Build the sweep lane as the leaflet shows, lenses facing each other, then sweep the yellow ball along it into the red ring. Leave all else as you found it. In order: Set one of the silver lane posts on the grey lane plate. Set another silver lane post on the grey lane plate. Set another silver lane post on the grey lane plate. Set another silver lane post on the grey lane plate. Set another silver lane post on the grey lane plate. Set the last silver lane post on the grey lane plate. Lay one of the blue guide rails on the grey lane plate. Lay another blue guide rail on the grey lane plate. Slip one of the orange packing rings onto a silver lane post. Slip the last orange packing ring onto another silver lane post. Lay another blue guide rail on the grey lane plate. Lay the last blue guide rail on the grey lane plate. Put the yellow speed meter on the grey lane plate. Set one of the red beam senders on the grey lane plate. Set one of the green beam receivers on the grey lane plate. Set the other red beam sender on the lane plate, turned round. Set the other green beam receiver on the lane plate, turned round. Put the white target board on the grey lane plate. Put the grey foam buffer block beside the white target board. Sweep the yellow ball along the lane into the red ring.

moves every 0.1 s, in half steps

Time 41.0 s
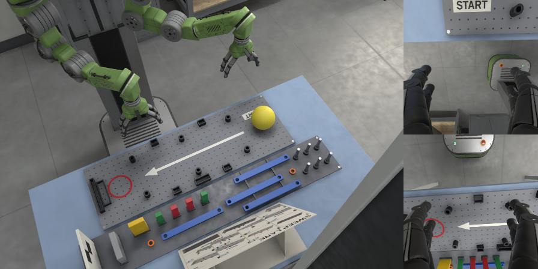C559 R429794445500600500593500537126t518426647i518574647m482574647r482426647e373759491 L529795514500600500407500463126t518574647i518426647m482426647r482574647e463759541

R498498501 L498498501
R498494501 L496494502
R496484502e500486500 L496484502e500486500
R496470502e500472500 L496468502e500472500
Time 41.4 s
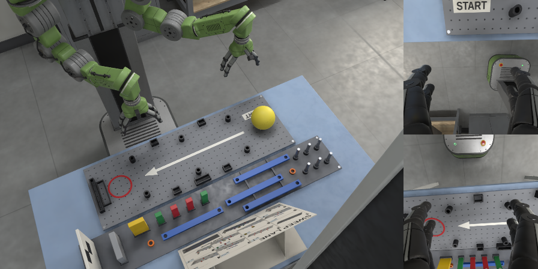C559 R429792445500600500593500537126t518426647i518574647m482574647r482426647e373758491 L529793513499600500407500463126t518574647i518426647m482426647r482574647e463758541

R496454502e502458499 L498454501e502458499
R498448501e502450499 L499446503e502452499
R498450501e502452499 L498448501e502452499
R498454501e502454499 L496452502e500456500
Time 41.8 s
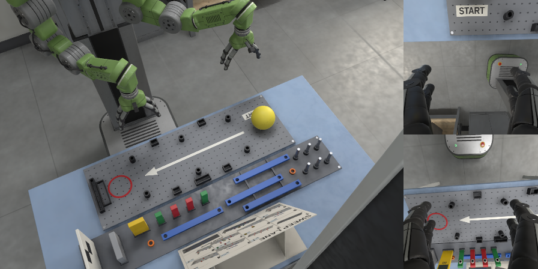C559 R429782445500600500593500537126t518426647i518574647m482574647r482426647e373748491 L529782514500600500407500463126t518574647i518426647m482426647r482574647e463748541

R496454502e500454500 L496454502e500456500
R496454502e500456500 L498454501e502456499
R496454502e502458499 L498454501e502458499
R498458501e502460499 L496456502e500458500
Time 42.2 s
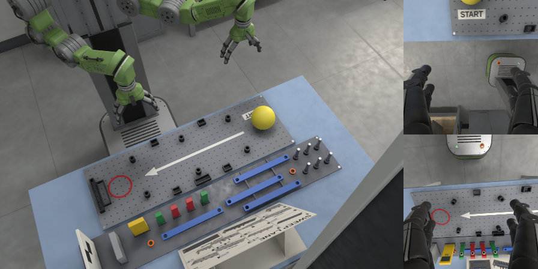C559 R429772445500600500593500537126t518426647i518574647m482574647r482426647e373738491 L530772514500600500407500463126t518574647i518426647m482426647r482574647e463738541

R499456503e502458499 L496456502e500458500
R497460503e500460500 L496460502e500462500
R496470502e498468501 L498470501e500470500
Re500486500 L498486501e500484500
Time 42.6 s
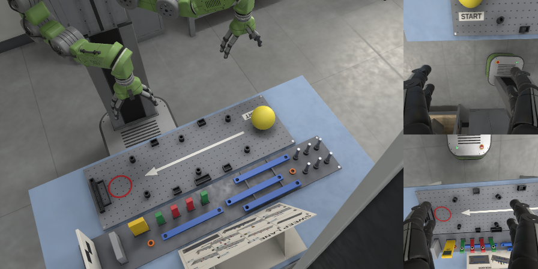C559 R429765445500600500593500537126t518426647i518574647m482574647r482426647e373730491 L529765514500600500407500463126t518574647i518426647m482426647r482574647e463730541

Le500496500
R498498501e500500500 L496498502e500500500
Re502500499
hold
